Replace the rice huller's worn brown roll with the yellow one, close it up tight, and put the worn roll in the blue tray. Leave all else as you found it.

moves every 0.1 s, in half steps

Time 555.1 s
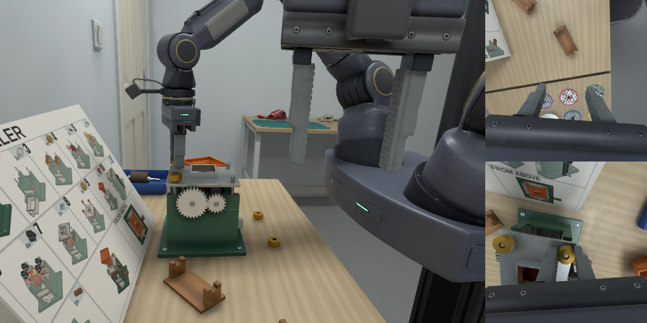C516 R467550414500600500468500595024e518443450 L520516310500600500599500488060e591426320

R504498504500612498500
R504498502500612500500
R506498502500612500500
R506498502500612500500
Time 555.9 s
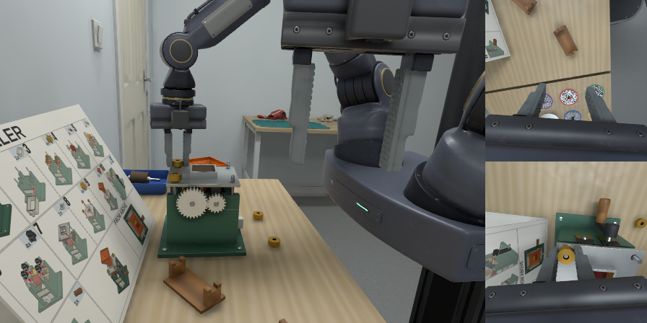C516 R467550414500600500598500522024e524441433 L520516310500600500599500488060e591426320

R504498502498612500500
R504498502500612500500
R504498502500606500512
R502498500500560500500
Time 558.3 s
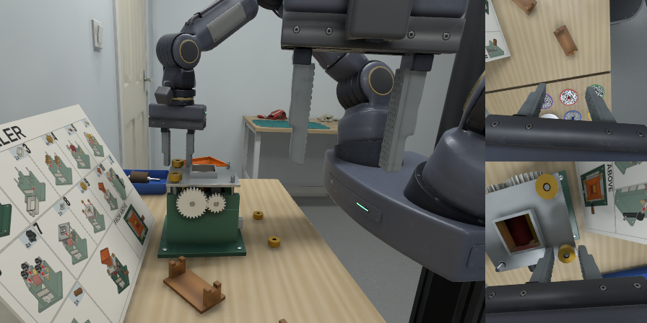C516 R467549414500600500400500491036e515446458 L520516310500600500599500488060e591426320

R502498502500388500500
R500500502500388500500
R502500500500396500500
R502500500500434500500
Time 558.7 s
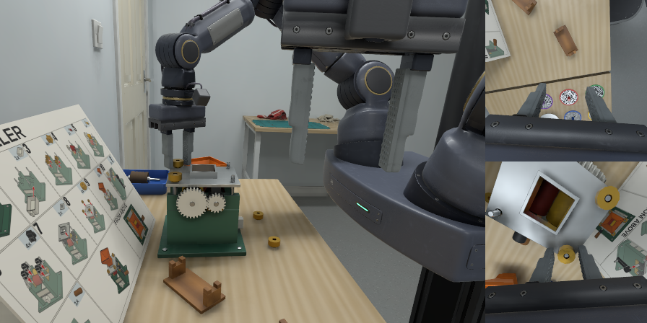C516 R467550414500600500435501424036e512451464 L520516310500600500599500488060e591426320

R502498502
hold
hold
R502498500500508502476
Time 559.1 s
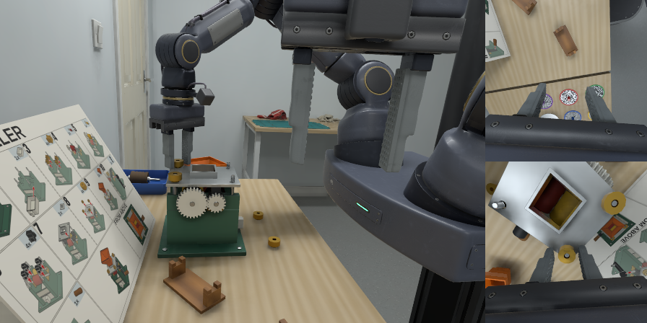C516 R467550414500600500438501422036e512451465 L520516310500600500599500488060e591426320

R502498500498520502500
R502500500498556500500
R502500502500592500500
R502498502500610500500
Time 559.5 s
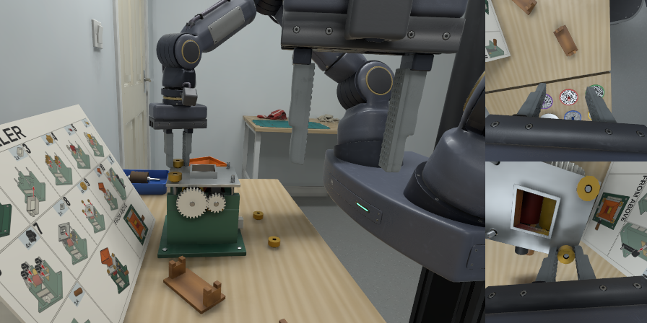C516 R467550414499600500408499460025e513449462 L520516310500600500599500488060e591426320

R502498502500612500500
R502498502500614498500
R502498502500614498500
R502498502500612500500
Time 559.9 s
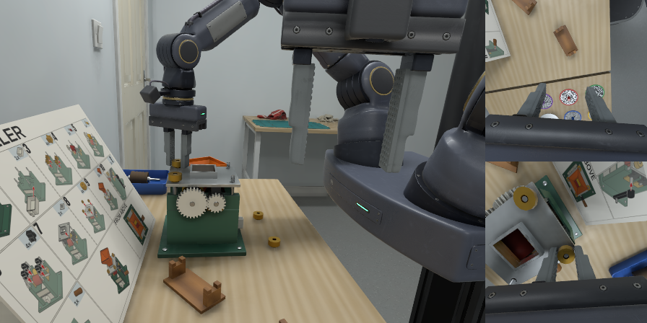C516 R467550414500600500405500533025e516445456 L520516310500600500599500488060e591426320

R502498502500612500500
R504498502500612500500
R504498502500614500500
R504498502500612500500
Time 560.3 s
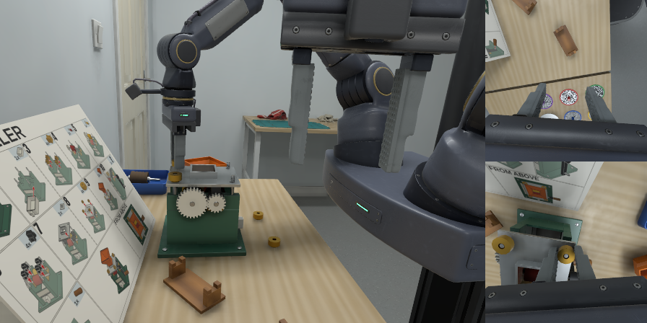C516 R467550414500600500470500595025e518443449 L520516310500600500599500488060e591426320

R504498502500612500500
R504498502500614500500
R504498502500612500500
R504498502498614500500
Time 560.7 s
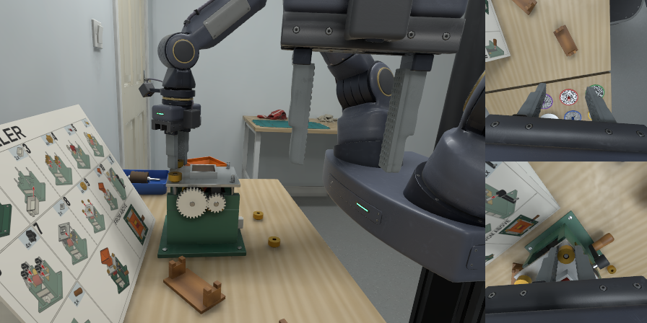C516 R467550414500600500551500586025e521441442 L520516310500600500599500488060e591426320

R504498502498614500500
R504498502500612500500
R504498502500614500500
R504498502500612500500
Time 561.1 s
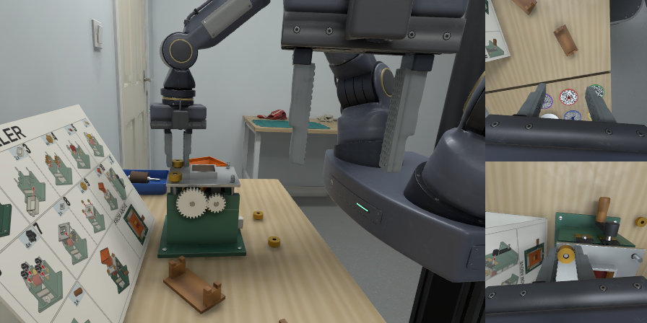C516 R467550414500600500598500520024e524441433 L520516310500600500599500488060e592426320

R502500502500608500500
R504500502500582500500
R502498502500496500500
hold
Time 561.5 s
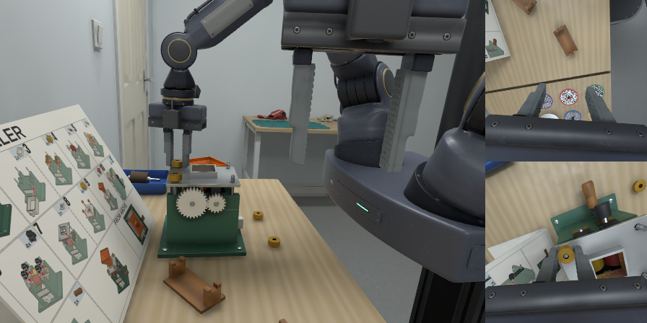C516 R467550414500600500600500492024e526441429 L520516310500600500599500488060e591426320

hold
hold
hold
R502498500500514500500
R502498500500526500500
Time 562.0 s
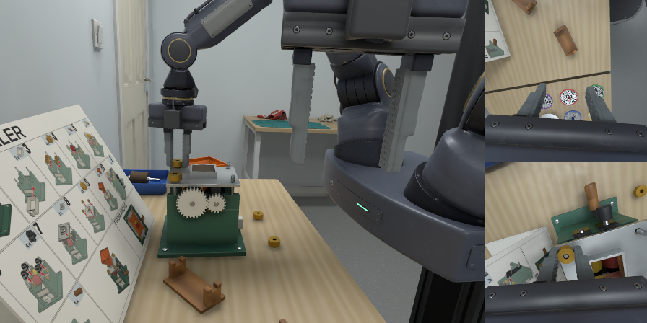C516 R467550414500600500600500492023e526441429 L520516310500600500599500488060e591426320

R502498500500534500500
R502498502500490500500
hold
hold
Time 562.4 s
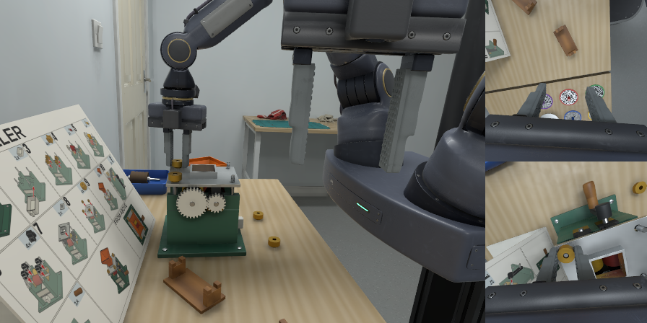C516 R467550414500600500599500489024e526441429 L520516310500600500599500488060e591426320

hold
hold
R502498502500500500512
hold
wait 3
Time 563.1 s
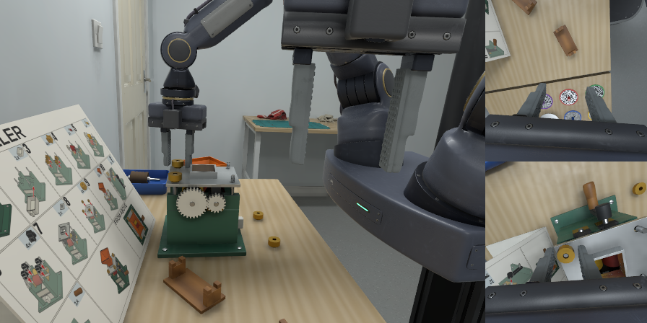C516 R467550414500600500599500489036e526441429 L520516310500600500599500488060e591426320

hold
R502496502500498500500
R502488502500490500500
R502478502500482500500
R500468502500474500500
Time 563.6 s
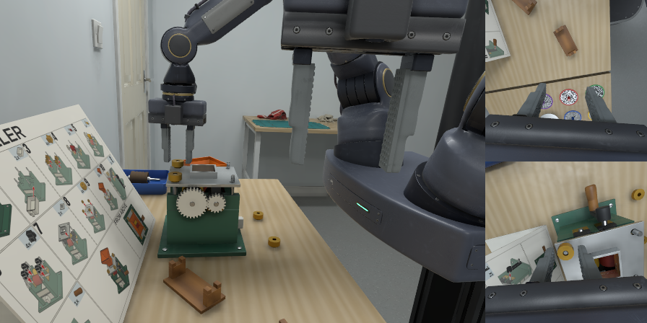C516 R467547414500600500600500498036e527440430 L520516310500600500599500488060e591426320

R504466502500470500503
R510474504498472500500
R520486507500474500500
R530494511500470500500
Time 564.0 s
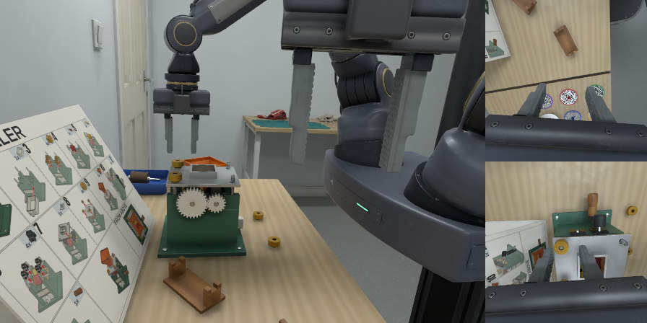C516 R469542415500600500599500517039e529437434 L520516310500600500599500488060e591426320

R539500515500466500500
R543502516500462500500
R545502516500462500500
R543500514500464500500
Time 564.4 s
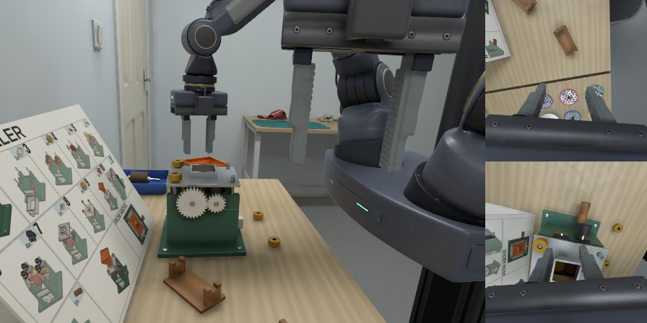C516 R479543418500600500589500546039e533433439 L520516310500600500599500488060e591426320

R545500516500462500500
R545500516500462500500
R545502516500462500500
R545502514500462498500
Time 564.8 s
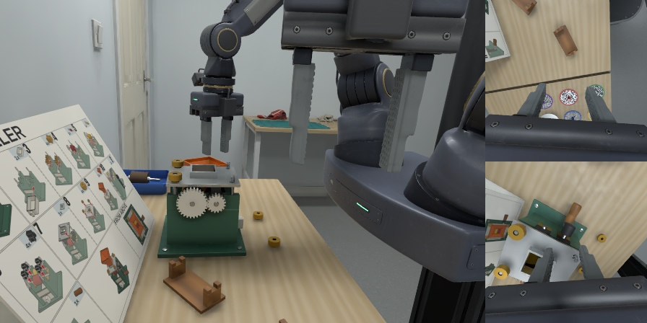C516 R488543421500600500572500569039e537429445 L520516310500600500599500488060e591426320

R543500514500464500500
R543500516500462500500
R543502514500462500500
R539506515500462498500
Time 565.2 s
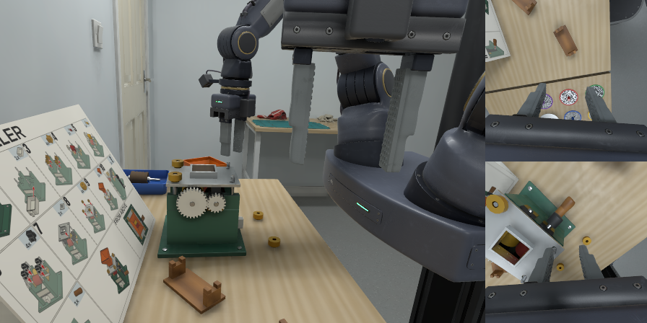C516 R497544424500600500550500587039e541427451 L520516310500600500599500488060e591426320

R534508513500462500500
R532512511500462500500
R530516511500464500500
R530522511500464500500
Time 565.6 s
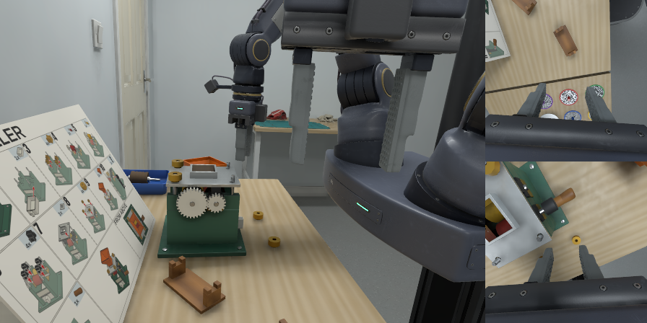C516 R503547426500600500524500597039e542426454 L520516310500600500599500488060e591426320

R530528511500462500500
R528534511500462500500
R524536509500464500500
R522538507500462500500
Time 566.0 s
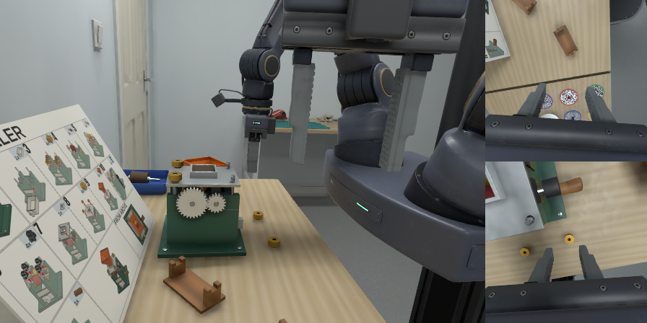C516 R508554428500600500496500600039e539428454 L520516310500600500599500488060e591426320

R518538505500462500500
R516538505500462500500
R514536505500464500500
R514536505500462500500
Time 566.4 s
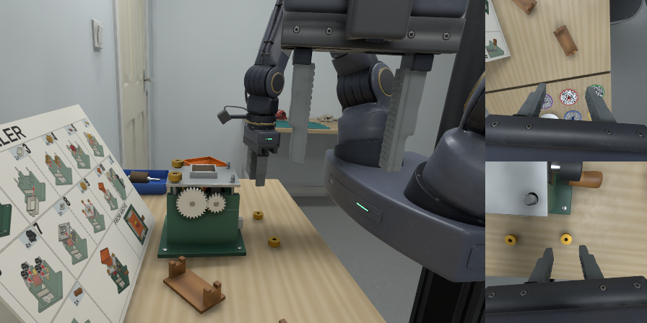C516 R511562429500600500472500596039e533431452 L520516310500600500599500488060e591426320

R514540505500462500500
R514544505500464500500
R512540504500470500500
R508528504500478500500
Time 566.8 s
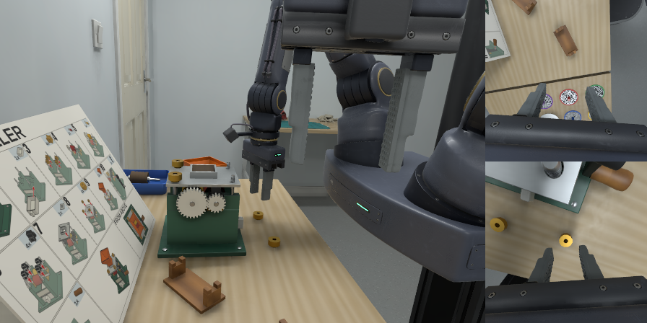C516 R514571430500600500446500584039e526437446 L520516310500600500599500488060e591426320

R504516502500486500500
R502506502
hold
hold
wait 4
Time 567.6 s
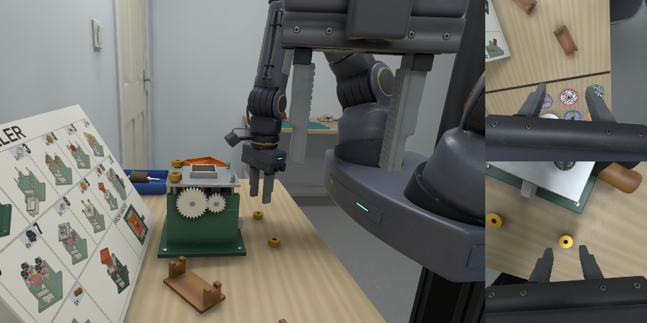C516 R514573430500600500443500582039e524438445 L520516310500600500599500488060e591426320

R500500500
hold
hold
hold
R502512502
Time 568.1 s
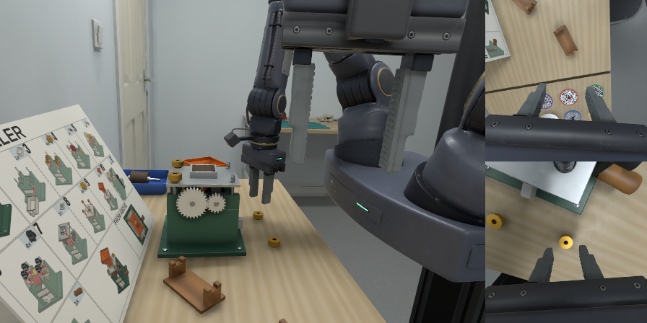C516 R514573430500600500443500582039e524438445 L520516310500600500599500488060e591426320

R500528500
R500540500
R502542500
R502538502
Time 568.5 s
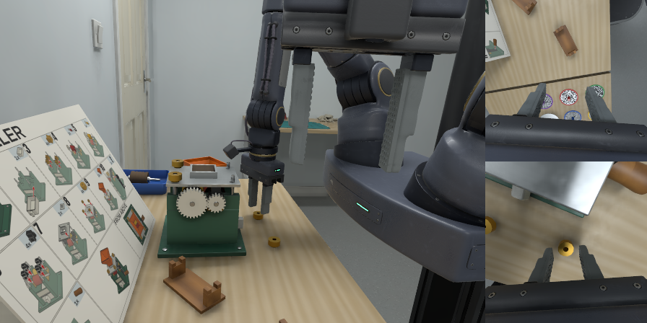C516 R514581430501600500443500582039e519444437 L520516310500600500599500488060e591426320

R500530502
R500516502
R502504500
hold
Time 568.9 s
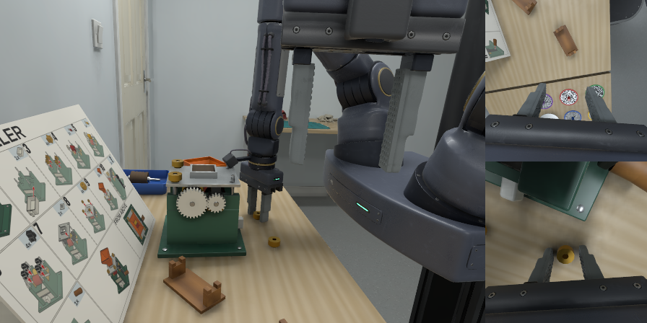C516 R514585430500600500443500582039e516448434 L520516310500600500599500488060e591426320

R502500502500500500473
R502500502
hold
hold
hold
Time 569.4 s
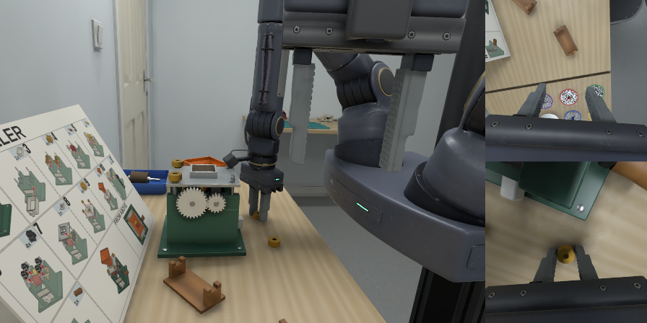C516 R514585430500600500443500582024e516448433 L520516310500600500599500488060e591426320

hold
hold
hold
R502484500498498500500
R502470500498494500500
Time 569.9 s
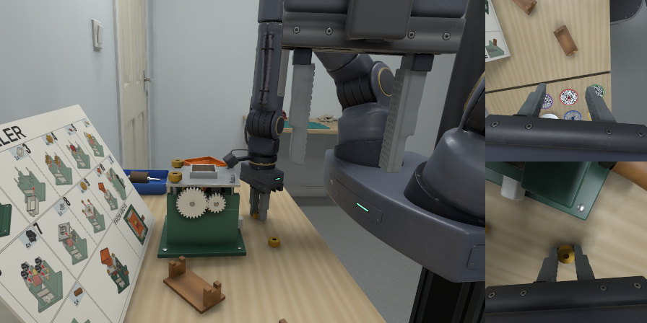C516 R514584430501600500442500582023e517447435 L520516310500600500599500488060e591426320

R500466502500484502500
R500468502500474502500
R502466500500466500500
R502466502500462500500
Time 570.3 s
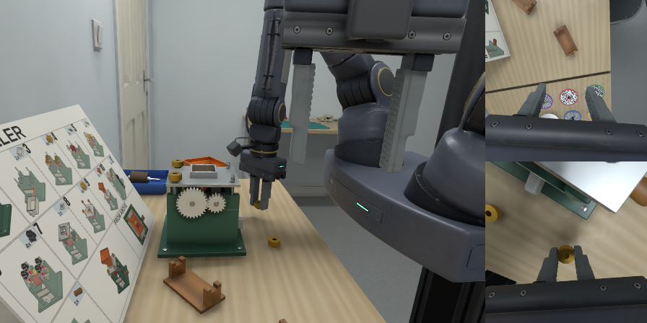C516 R514577429500600500429500570023e521441442 L520516310500600500599500488060e591426320

R500464502500462500500
R498466500500464500500
R498472498500470500500
R498478498500476500500
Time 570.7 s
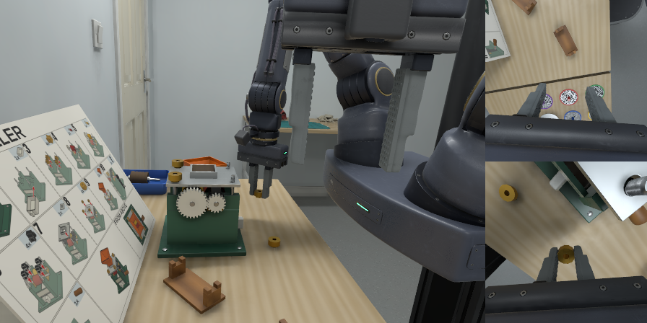C516 R513570429500600500413500549023e525437452 L520516310500600500599500488060e591426320

R498478498500478500500
R496474498500474500500
R494472498500470500500
R494470496500464500500
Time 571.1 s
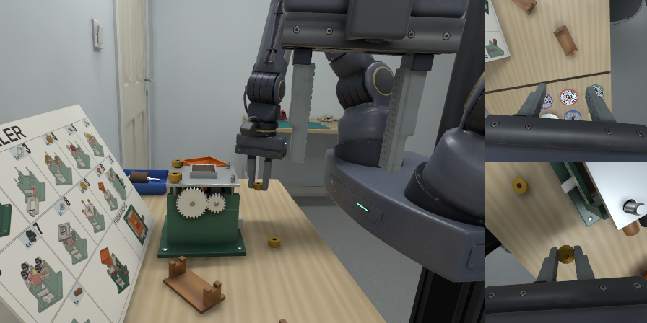C516 R512565429500600500405500532023e527435459 L520516310500600500599500488060e591426320

R492468496500462500500
R492468494500462500500
R490468494500462500500
R490468494500460500500
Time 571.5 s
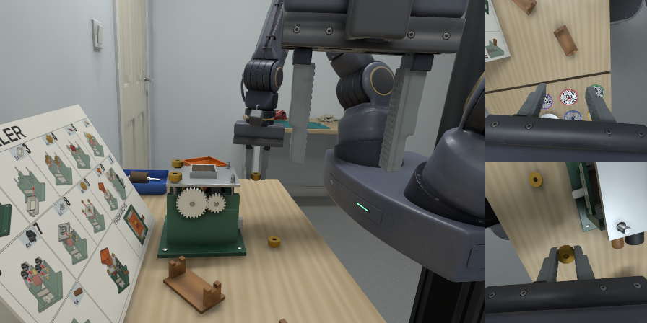C516 R510558427500600500400500503023e531434465 L520516310500600500599500488060e591426320

R490466494500460500500
R490466494500462500500
R492468494500462500500
R492470494500462500500
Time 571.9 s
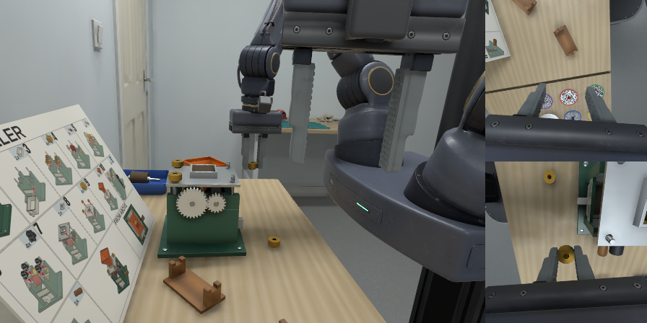C516 R508552426500600500402500478023e534433470 L520516310500600500599500488060e591426320

R490472494500462500500
R488476492500460500500
R484478491500460500500
R482480489500462500500
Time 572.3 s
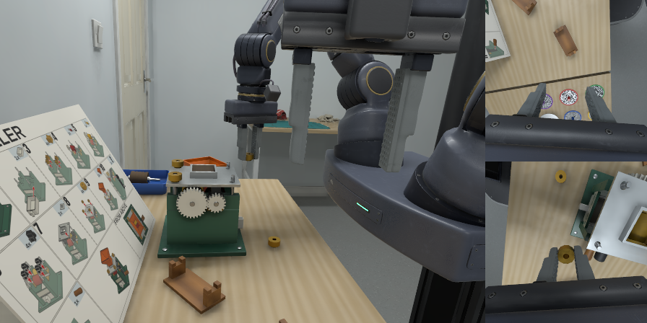C516 R505546424501600500415501447023e534433472 L520516310500600500599500488060e591426320

R476484487498462500500
R473490485498462500500
R473494483500460502500
R473496483500462502500
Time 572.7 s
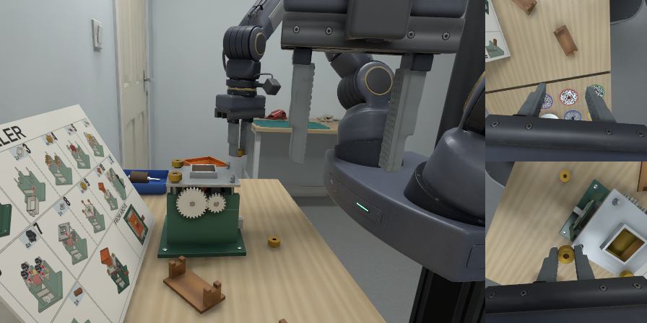C516 R499543421500600500434500425023e531435472 L520516310500600500599500488060e591426320

R475498485500466500500
R480500491500468500500
R490504494500476502500
R496508496500484502500
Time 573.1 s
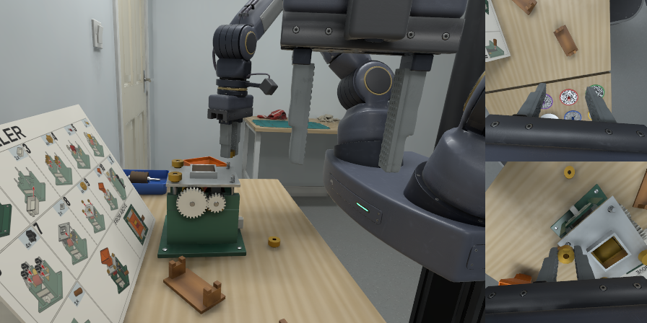C516 R495544418500600500453500412023e527438472 L520516310500600500599500488060e591426320

R500506498500490500500
hold
hold
hold
R502502502
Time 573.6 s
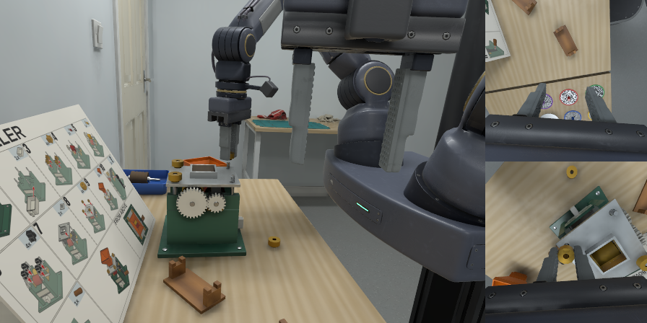C516 R494545418500600500457500410023e526439472 L520516310500600500599500488060e591426320

R502506502
R502510502
R502510500
R502510500
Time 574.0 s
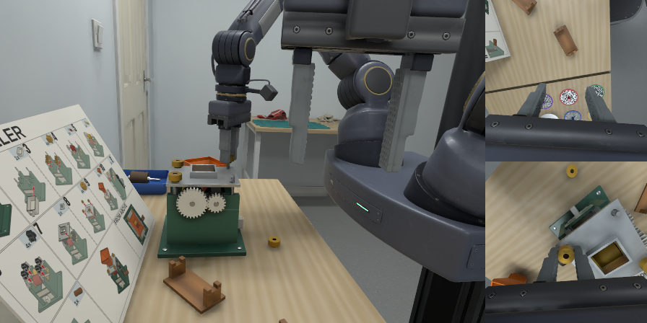C516 R494546418500600500457500410023e525439471 L520516310500600500599500488060e591426320

R502508502
R502508502
R502508500
hold
